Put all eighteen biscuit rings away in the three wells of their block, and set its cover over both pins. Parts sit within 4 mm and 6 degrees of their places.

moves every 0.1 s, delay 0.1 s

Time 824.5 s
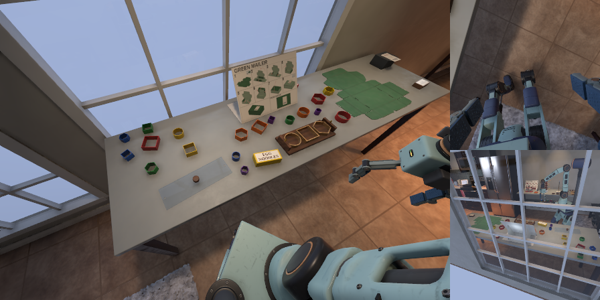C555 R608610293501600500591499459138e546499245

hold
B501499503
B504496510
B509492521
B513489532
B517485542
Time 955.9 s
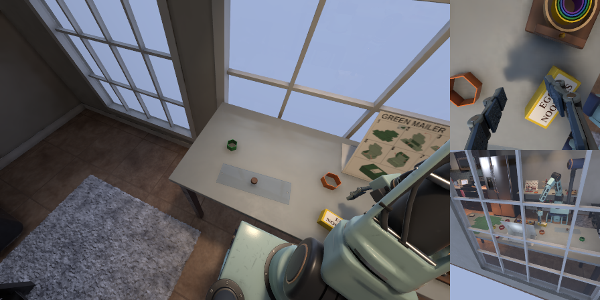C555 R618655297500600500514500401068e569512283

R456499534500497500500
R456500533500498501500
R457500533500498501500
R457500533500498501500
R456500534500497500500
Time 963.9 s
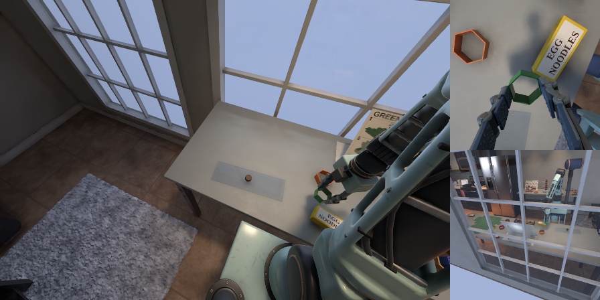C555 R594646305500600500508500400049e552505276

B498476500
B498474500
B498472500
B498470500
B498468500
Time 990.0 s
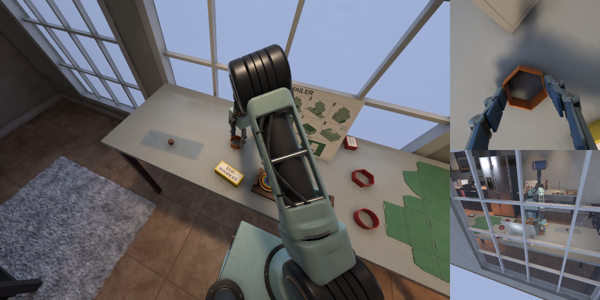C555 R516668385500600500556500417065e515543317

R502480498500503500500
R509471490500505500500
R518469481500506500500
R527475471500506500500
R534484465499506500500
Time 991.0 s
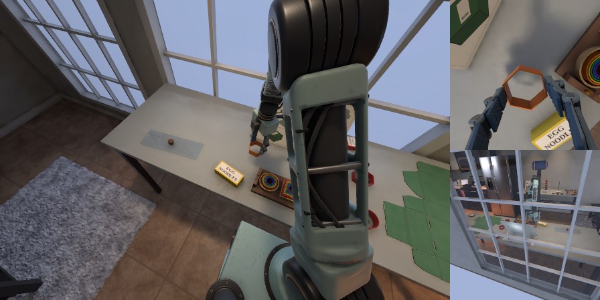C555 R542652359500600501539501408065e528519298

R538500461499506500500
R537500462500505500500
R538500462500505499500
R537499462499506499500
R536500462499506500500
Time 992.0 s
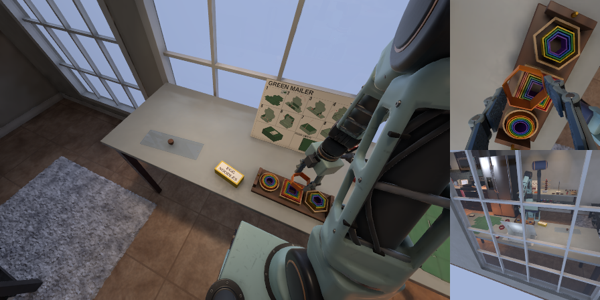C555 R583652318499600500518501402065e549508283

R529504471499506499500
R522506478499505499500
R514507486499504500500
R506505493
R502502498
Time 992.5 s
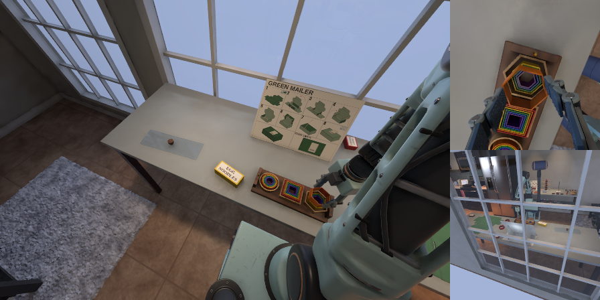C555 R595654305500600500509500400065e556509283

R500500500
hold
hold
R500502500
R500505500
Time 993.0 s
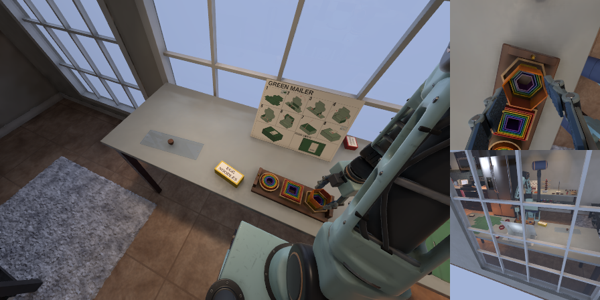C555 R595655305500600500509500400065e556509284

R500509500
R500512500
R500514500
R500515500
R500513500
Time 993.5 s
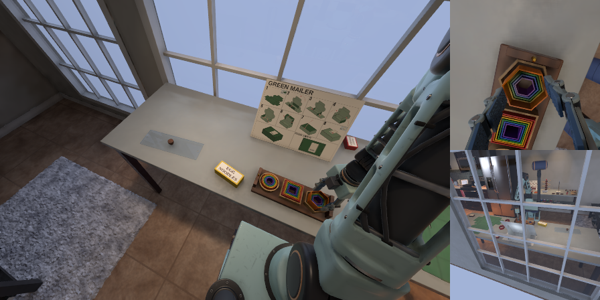C555 R595661305500600499509499400065e561513288

R500509500
R500504500
hold
hold
R500500500500500500525
hold
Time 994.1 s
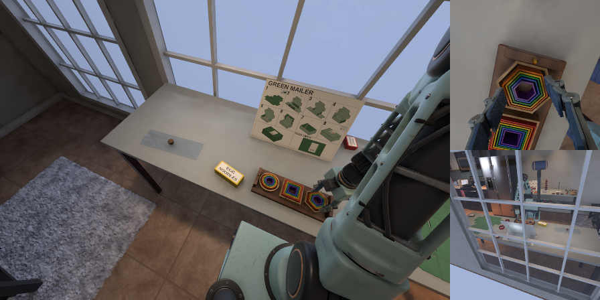C555 R595664305500600500509500400065e563514290

hold
hold
hold
hold
R500495500
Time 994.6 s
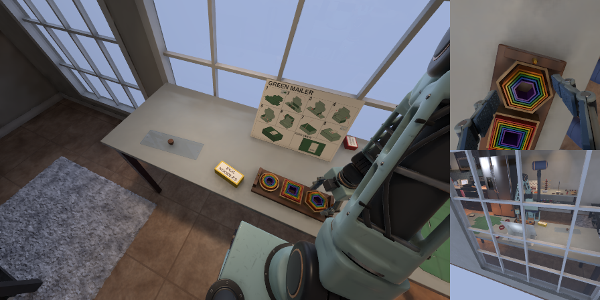C555 R595664305500600500509500400091e563514290

R501486501
R510481505
R525483512500499500500
R538489519
R545496522500499500500
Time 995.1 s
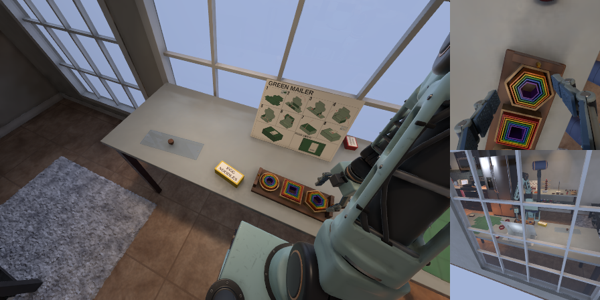C555 R603656309500600500510500400091e562513289

R547500523
R548500524
R547500524501499499500
R547500524501498499500e522523517
R547502524
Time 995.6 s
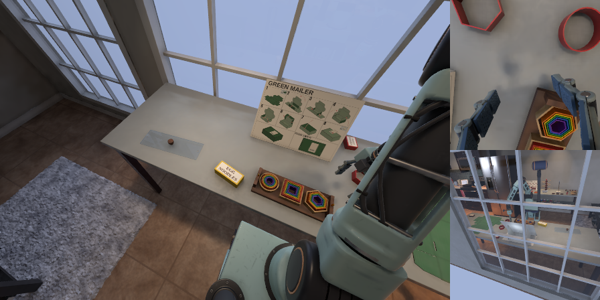C555 R628656321500600500511500401091e573524298

R548503524
R544506521501499500500
R540509519
R531512516
R519512511
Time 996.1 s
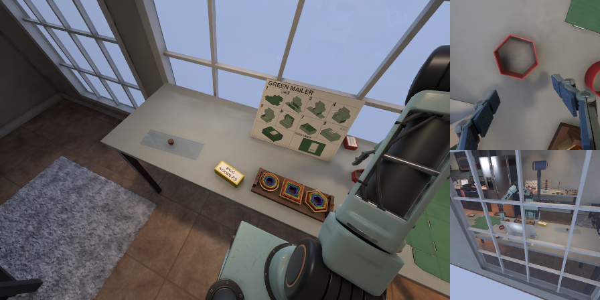C555 R651659333499600499513500401091e587540305

R511510506501499499500
hold
hold
R500499500
hold
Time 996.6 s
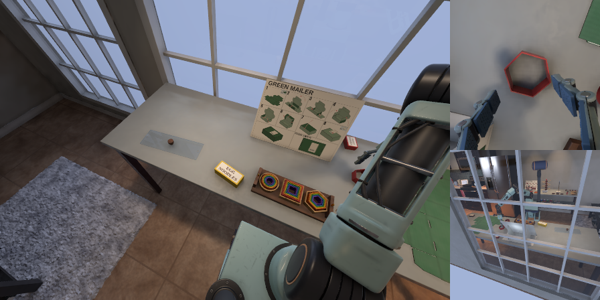C555 R655662335499600500514500401091e590543305

R502500500
R505501498500501499500
R507504496
R508506496500502500500
R507509497
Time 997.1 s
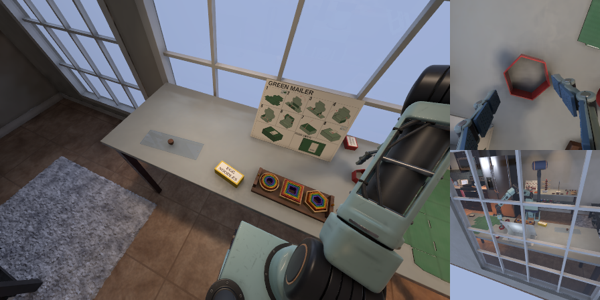C555 R658663334500600500513500401091e591544305

R505511498
R503510499
R501507499
R500504500
hold
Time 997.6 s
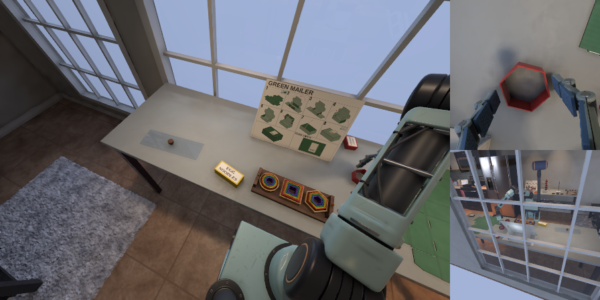C555 R660668333500600500512500401091e593547306

hold
R500500500
hold
R500500500500500500473
hold
hold
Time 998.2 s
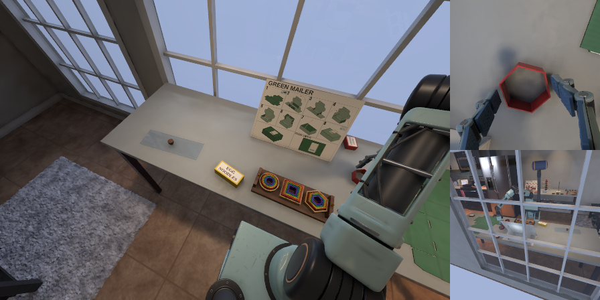C555 R660668334500600500512500401077e593547306

hold
hold
hold
R500495500
R500485500
R494474497500501500500
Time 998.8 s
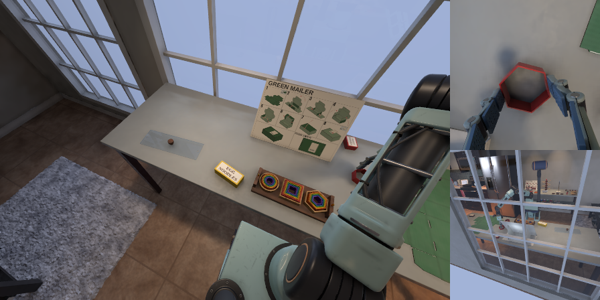C555 R659666333500600500512500401074e592546305

R485466493
R473466488
R461473483
R454483480
R451490479
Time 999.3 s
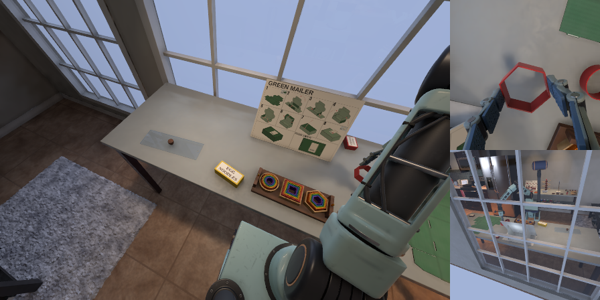C555 R646651327501600501511501401074e579527298

R451495479499501501500e469475488
R451498479
R451499479
R451499478
R453499480
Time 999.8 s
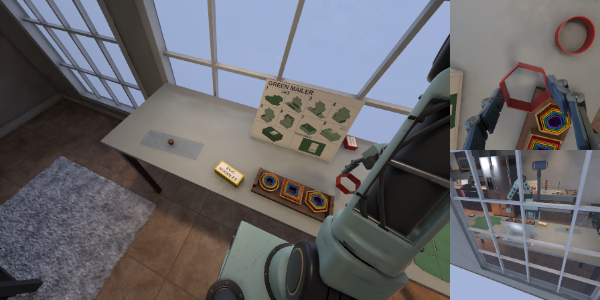C555 R619649316501600501510501401074e563514289

R459500482499501501500
R466500485
R471500487
R476501490499500500500
R481502492
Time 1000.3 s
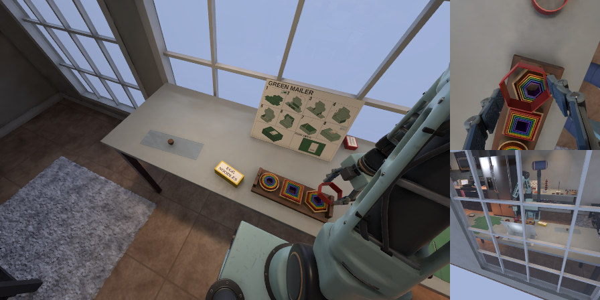C555 R600649307500600501509501400074e554507280

R488507495
R495516498
R499518499
R500510500
hold
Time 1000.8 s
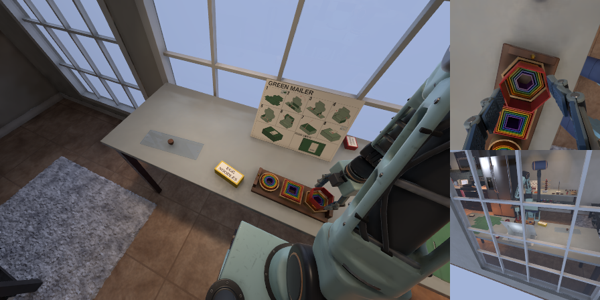C555 R595655305500600500509500400074e556509283

hold
hold
hold
R501502500
R501504500
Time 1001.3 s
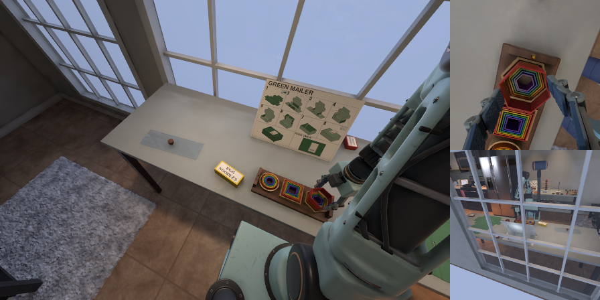C555 R595655305500600500509500400074e556509284

R500508500
R499511500
R500514500
R500516500
R500513500
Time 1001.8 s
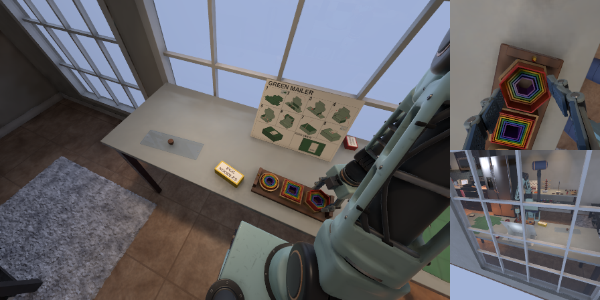C555 R595662305500600500509500400074e561513288

R500509500
R500505499
hold
hold
R500500500500500500517
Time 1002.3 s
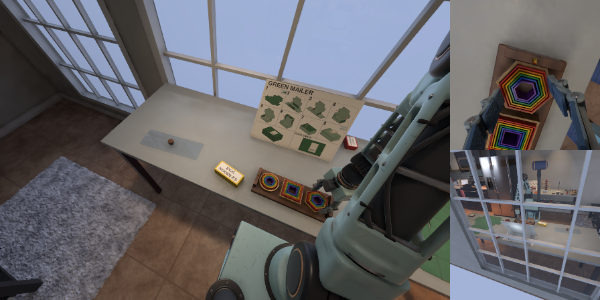C555 R595664305500600500509500400074e563514289

hold
hold
hold
hold
hold
R502496500
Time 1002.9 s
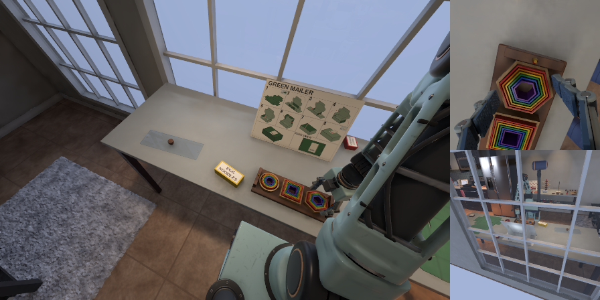C555 R595664305500600500509500400091e563514289

R505488499500502500500
R515487495500503500500
R531493490500504500500
R545499487500505500500
R551500485500504500500
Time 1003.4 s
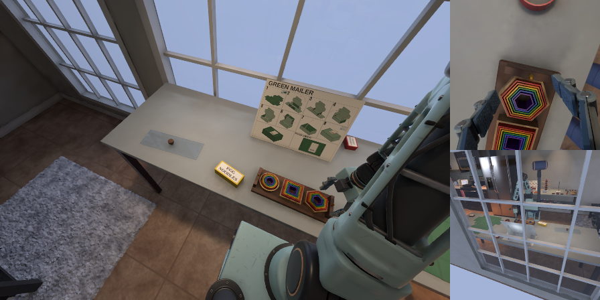C555 R610660301500600500502500400091e567514287

R552500484500504500500
R552500484500504500500
R549501485500504500500e526514504
R544502486500505499500e523515504
R536504489500504499500
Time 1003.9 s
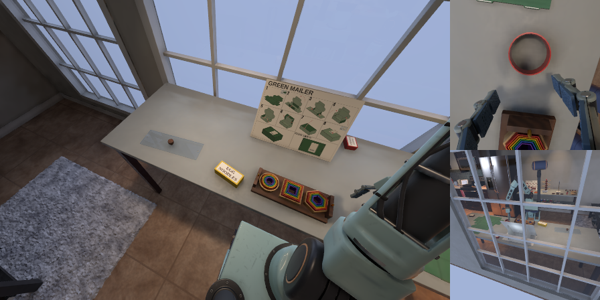C555 R635660293499600500495500400091e582521288

R525506492500503499500
R514505496500502499500
R506502498
hold
R500500500
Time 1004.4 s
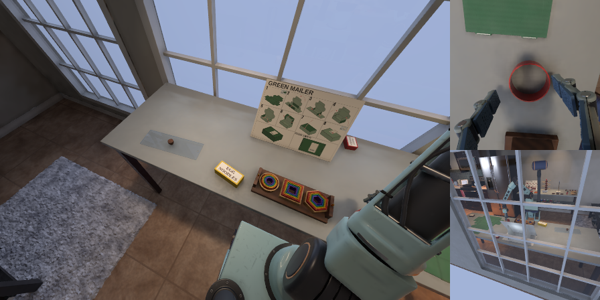C555 R642662291500600500492500400091e587524288

hold
R500501500
R500502498
R500504496
R500506496
R500508497
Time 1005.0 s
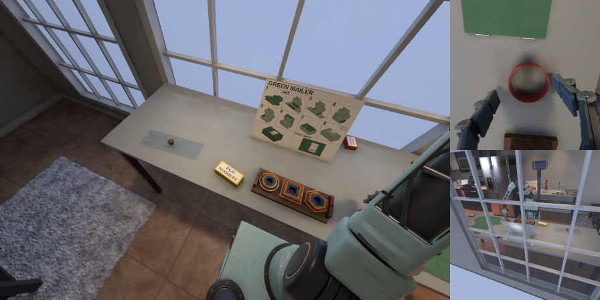C555 R642663290500600500492500400091e588525288

R500511498
R500511498
R500508499
R500504500
hold
